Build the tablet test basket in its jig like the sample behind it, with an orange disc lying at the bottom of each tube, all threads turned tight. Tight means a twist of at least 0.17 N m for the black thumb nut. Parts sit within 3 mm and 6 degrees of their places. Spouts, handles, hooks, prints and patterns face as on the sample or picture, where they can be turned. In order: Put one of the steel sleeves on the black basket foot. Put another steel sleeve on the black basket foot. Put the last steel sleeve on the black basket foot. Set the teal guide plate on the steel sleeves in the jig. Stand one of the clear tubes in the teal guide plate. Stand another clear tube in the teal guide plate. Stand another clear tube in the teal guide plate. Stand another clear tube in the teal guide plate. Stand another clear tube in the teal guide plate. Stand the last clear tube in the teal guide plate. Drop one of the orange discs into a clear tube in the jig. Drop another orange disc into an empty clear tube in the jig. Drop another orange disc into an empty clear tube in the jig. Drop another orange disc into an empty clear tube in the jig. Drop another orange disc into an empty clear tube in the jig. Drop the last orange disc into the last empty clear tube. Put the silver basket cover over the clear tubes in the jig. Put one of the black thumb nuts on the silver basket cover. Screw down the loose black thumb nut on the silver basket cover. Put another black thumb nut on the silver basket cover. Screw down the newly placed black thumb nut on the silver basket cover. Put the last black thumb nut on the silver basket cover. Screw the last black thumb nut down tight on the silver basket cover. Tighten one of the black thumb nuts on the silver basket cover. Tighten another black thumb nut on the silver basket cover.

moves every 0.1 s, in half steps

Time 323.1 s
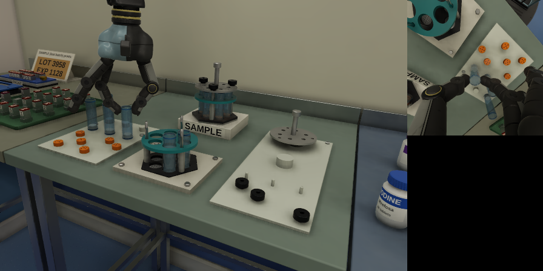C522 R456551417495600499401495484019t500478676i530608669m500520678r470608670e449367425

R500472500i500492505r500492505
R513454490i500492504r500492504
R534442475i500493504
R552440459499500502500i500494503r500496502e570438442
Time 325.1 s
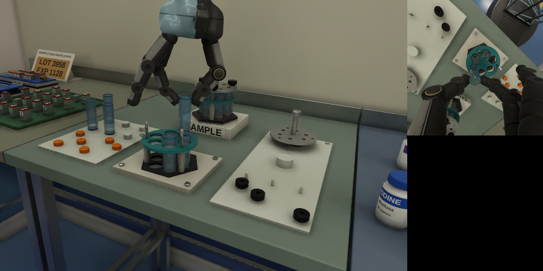C522 R492537391495600499401495484019t500478676i530595676m500520678r470595677e483353395

hold
hold
hold
R500500500
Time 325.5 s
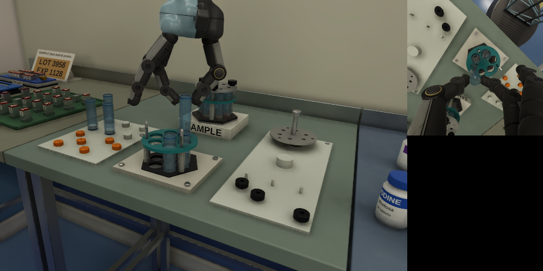C522 R492537391495600499401495484019t500478676i530595676m500520678r470595677e483352395

hold
hold
hold
R500504500
R498508499
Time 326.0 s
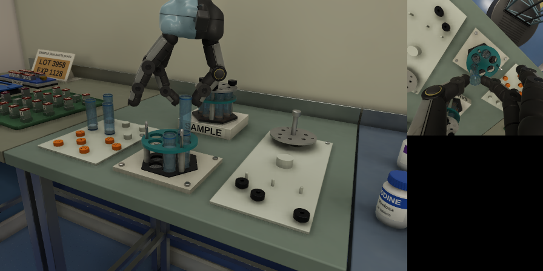C522 R492537391495600499401495484019t500478676i530595676m500520678r470595677e483353395

R498512499
R501512498
R500508500
hold
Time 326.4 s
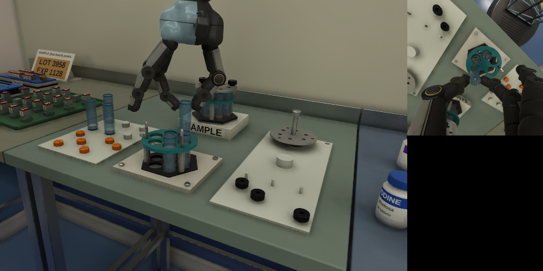C522 R492539391495600499401495484019t500478676i530595676m500520678r470595677e485355394

hold
hold
R501518498e498520510
R501538498e492538525
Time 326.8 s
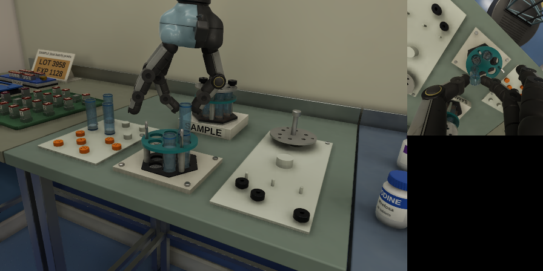C522 R492542390495600499401495484019t500478676i530595676m500520678r470595677e485356395

R500548500e489552530
R501546503
R500538500
R502524501
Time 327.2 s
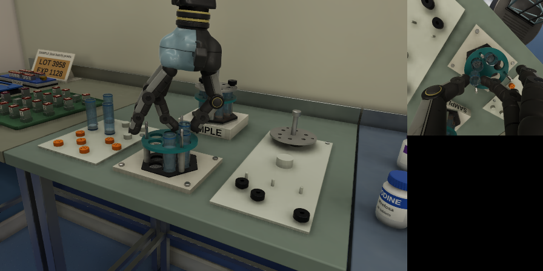C522 R492551391495600499401495484019t500478676i530595676m500520678r470595677e484366399

R502510501
hold
hold
Rt500509497m500487496
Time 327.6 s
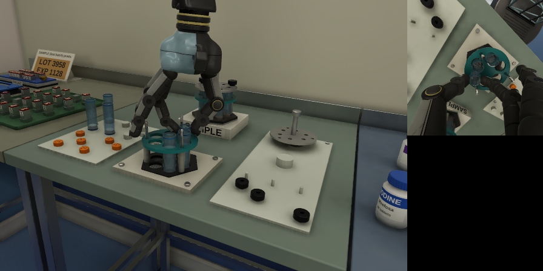C522 R492552391495600499401495484019t500478676i530595676m500520678r470595677e484368400

Rt500503499m500496499
Rt500499500m500500499
Rm500500499
Rt500499500m500500499
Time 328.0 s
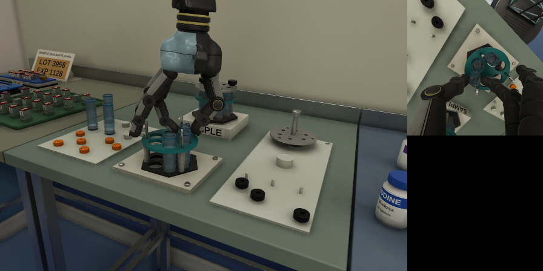C522 R492552391495600499401495484022t500476676i530595676m500522678r470595677e484368400

Rt500499500m500501500
Rt500497500m500502500
Rt500494500i500510495m500505500r500510495
Rt500495500i500517491r500517491
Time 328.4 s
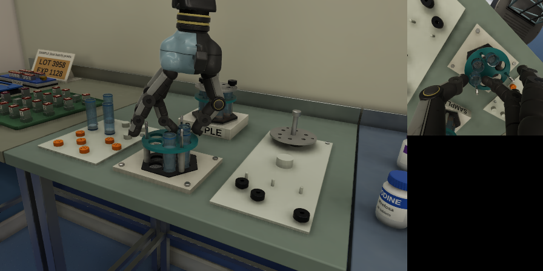C522 R492552391495600499401495484027t500474676i530597676m500524678r470596676e484368400

Rt500497500i500517490r500521487
R498496499i500515490r500519487
R498480499i500511491
R497460503i500510491r500508493
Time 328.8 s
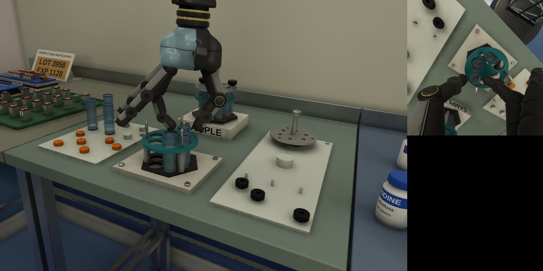C522 R492550391495600499401495484033t500471676i530618663m500527678r470620661e483366400

R485448509500496500500i500505496r500504496
R470446520500492500500i500503497r500503497
R444466535500486500500i500503497e455466531
R423490548500480500500i500505496e429490561
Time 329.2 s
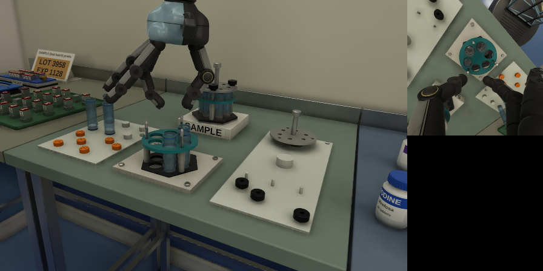C522 R483540396495600499403495476033t500471676i530617664m500527678r470624657e478356402

R411504556499478502500i500507494e408506579
R409506562500476500500e398508578
R407508561500476500500e396510571
R406506563500476500500i500503497
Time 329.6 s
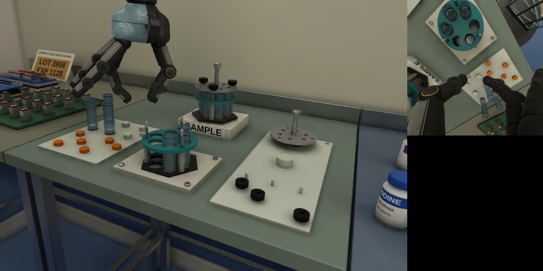C522 R464541409495600498409495460033t500471676i530623659m500527678r470624657e457357418

R408506563500476500500
R410508560500476500500
R428508548500480500500i500504497
R449510533500486500500
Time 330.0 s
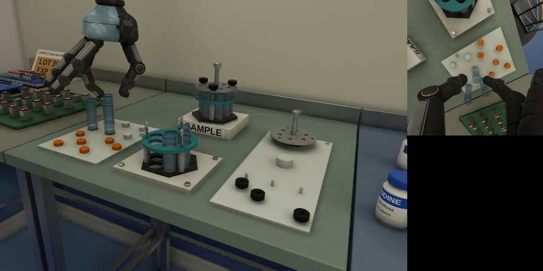C522 R446543421496600497416495446033t500471676i530623658m500527678r470624657e439358427

R473508517i500502498
hold
hold
hold
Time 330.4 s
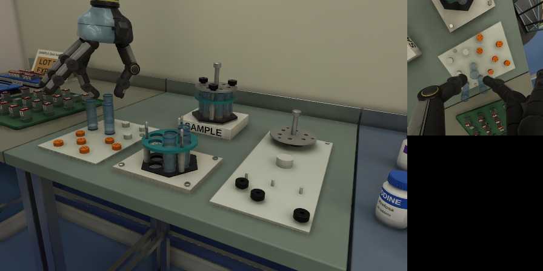C522 R444544422496600497417495444033t500471676i530625657m500527678r470624657e437359428

R499514502500498500500
R497530503
R497536501500500500500
R500532500
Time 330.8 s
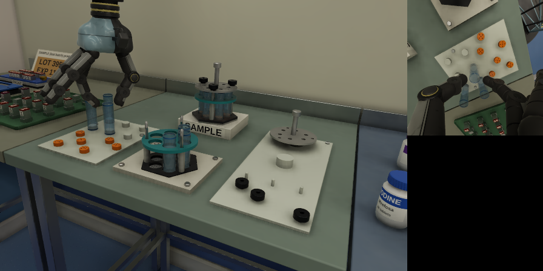C522 R444550423496600497417495444033t500471676i530625657m500527678r470624657e435365430

R500520500
hold
hold
hold
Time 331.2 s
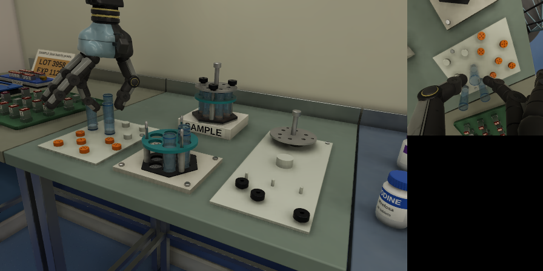C522 R444551423496600497417495444033t500471676i530625657m500527678r470624657e434367431

Rt500504500m500497500
Rt500505500m500496500
Rt500505500m500496500
Rt500505500m500496500
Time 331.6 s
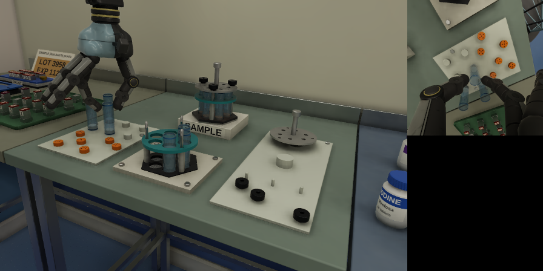C522 R444551423496600497417495444025t500475676i530625657m500524678r470624657e434367431

Rt500505500m500496500
Rt500505500m500496500
Rt500502499m500496499
Rt500506497i500495505m500490496r500495504
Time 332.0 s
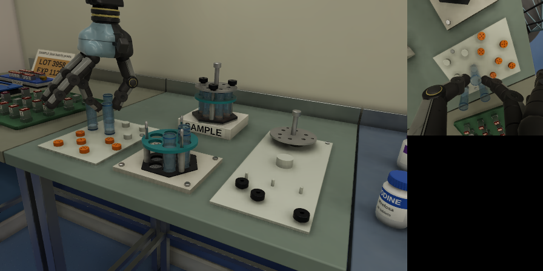C522 R444551423496600497417495444021t500478676i530624657m500522678r470624657e434367431

Rt500510496i500493506m500483494r500493506
Ri500493506m500483494r500492506
Rt500511496i500492506m500483494r500492506
Ri500492506r500492506
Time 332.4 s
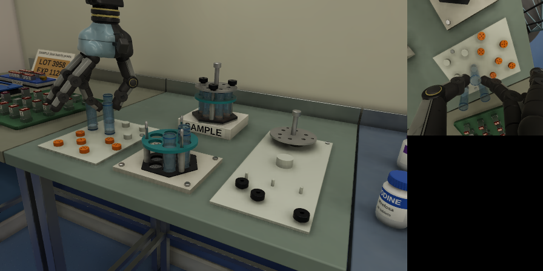C522 R444551423496600497417495444019t500478675i530617664m500521677r470616664e434367431

Ri500492506r500492505
Ri500492505r500492505
Ri500492505r500492505
R500490500r500492505
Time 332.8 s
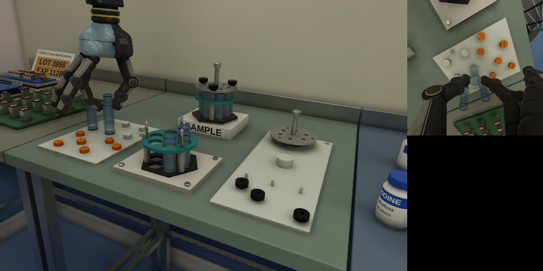C522 R444551423496600497417495444019t500478675i530606671m500521677r470605671e434367431

R500472500i500494503r500492505
R513462490500494500500i500495503r500491504
R535460473500484500500
R559466458499476502500i500496502r500496502
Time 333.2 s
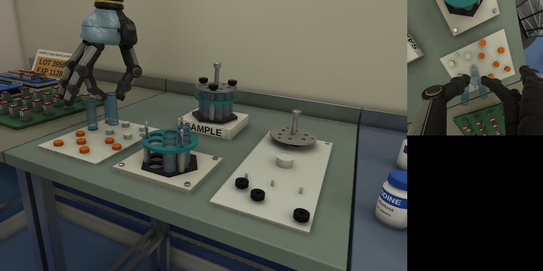C522 R447545420496600497421495439019t500478675i530601674m500521677r470596676e436361429

R573470450499468502500i500498501
R580474444499466502500e531486483
R579476442500466500500i500499500e522490488
R577474446500466500500e528490484
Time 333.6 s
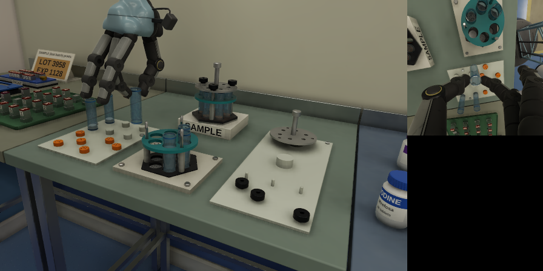C522 R466538407496600496440495420019t500478675i530598675m500521677r470595676e443357425

R580474444500466500500e531490483
R580476445498466499500i500497501e531492483
R574478447498468499500e531494483
R556492460500476500500
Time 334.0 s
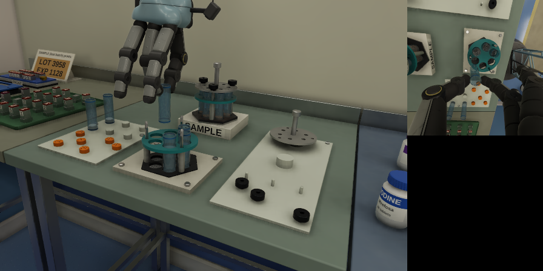C522 R482533396497600495462494408019t500478675i530595676m500521677r470595676e451355421

R528516479500488500500
R509526495
R499516502
hold
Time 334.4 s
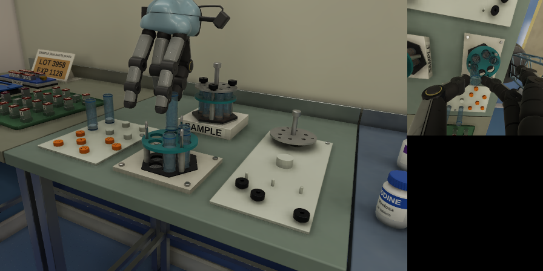C522 R484537395497600495465494407019t500478675i530595676m500521677r470595676e454359420

hold
hold
R500504500
R498508499
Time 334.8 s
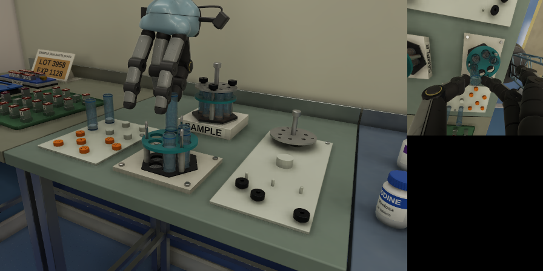C522 R484537394498600495464494407019t500478675i530595676m500521677r470595676e454359420

R499512497
R501514498
R500510500
hold
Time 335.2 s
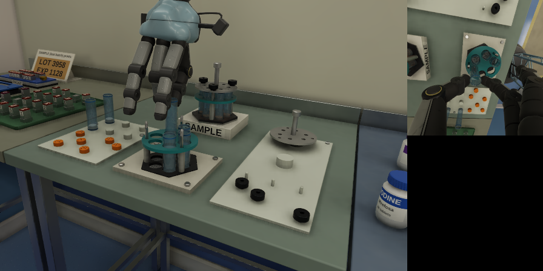C522 R484540394497600495464494407019t500478675i530595676m500521677r470595676e454361421

hold
hold
R500518500
R499536502
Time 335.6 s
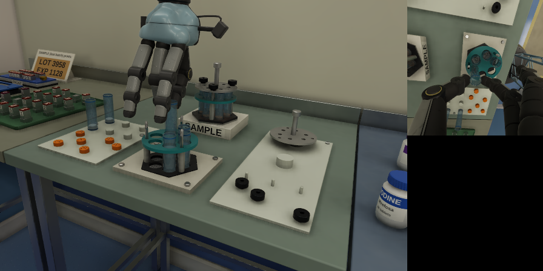C522 R484542394497600495464494407019t500478675i530595676m500521677r470595676e455363421

R500548500
R500546500
R499536497
R500524500
